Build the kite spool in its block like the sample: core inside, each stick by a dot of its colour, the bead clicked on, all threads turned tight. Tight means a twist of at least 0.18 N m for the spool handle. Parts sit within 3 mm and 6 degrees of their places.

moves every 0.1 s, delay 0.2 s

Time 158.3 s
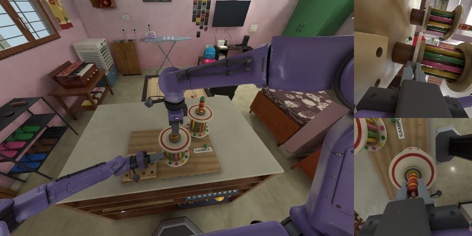C544 R501601332500600500511500401025e562516281 L486649327594513530513401504009e382605256

hold
R500500499500477500510
R500500499500455500500e518511518
R500500500500437500500
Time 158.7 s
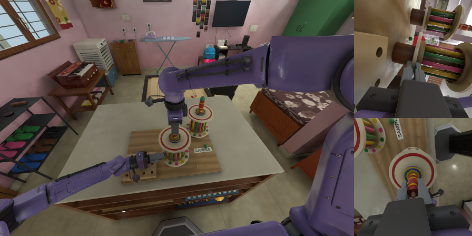C544 R501601332500600500509500400027e561516281 L486649327594513530513401504009e381605256

R501500501500434500500e525519526
R501500501500434500500
R500500500500434500500e521522524
R500500500500434500500
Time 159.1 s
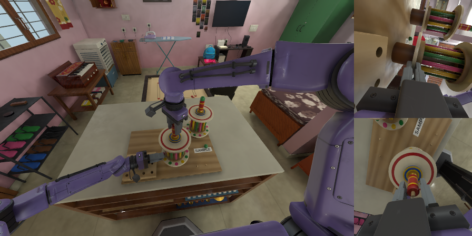C544 R501601332500600500573500432035e568520287 L486649327594513530513401504009e381605256

R500500500500434500500e518525522
R500500500500434500500
R500500500500434500500e514526520
R500500500500434500500
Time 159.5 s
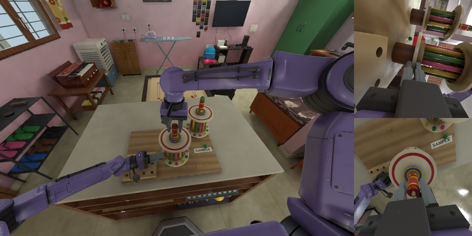C544 R501600332500600500600500505035e575528295 L486649327594513530513401504009e381605256

R500500500500434500500e510526518
R500501499500434500500
R500501499500434500500e507527516
R500500500500434500500
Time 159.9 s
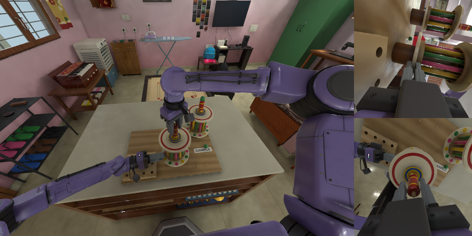C544 R501600332500600500565500576035e579537302 L486649327594513530513401504009e381605256

R500500500500434500500e504527514
R501500500501434500500
R500500499500434500500e502527512
R500500500500434500500
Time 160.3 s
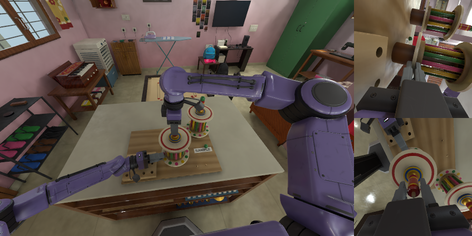C544 R501600332500600500490500600035e581546307 L486649327594513530513401504009e381605256

R500500500500434499500e499528511
R500500500500434500500
R500500500500434500500e499528509
R500500500500434500500
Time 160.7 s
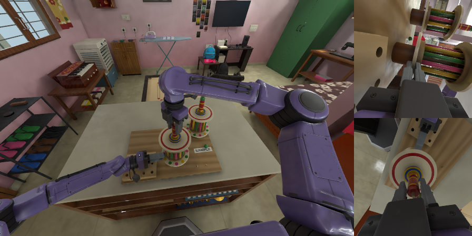C544 R501600332500600500421500562035e582555311 L486648327594513530513401504009e381605256

R500501500500434500500e495528508
R500501500500434500500
R500501500500438500500
R500500500500457500500e497517503
